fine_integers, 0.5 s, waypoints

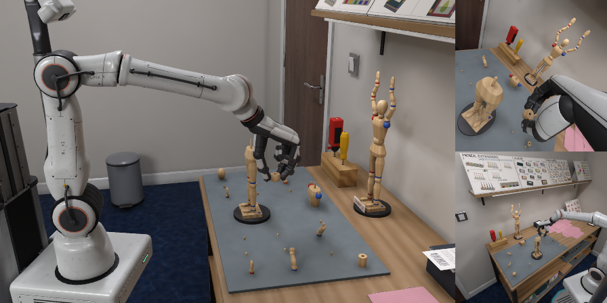R 565 210 200, 0 0 -100, 84 54 0, 24, tips 22 42 176, 33 87 178, 9 87 177, -15 60 79, -31 59 72. Camera 626 -925 697, -16 92 -35, 99 16 -3
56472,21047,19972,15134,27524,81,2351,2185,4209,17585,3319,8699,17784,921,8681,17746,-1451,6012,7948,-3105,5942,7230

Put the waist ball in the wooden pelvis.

51459,26834,28443,15162,27574,173,860,2247,5183,17345,3245,8258,17666,896,8115,17537,-1484,6058,7908,-3040,5932,7223
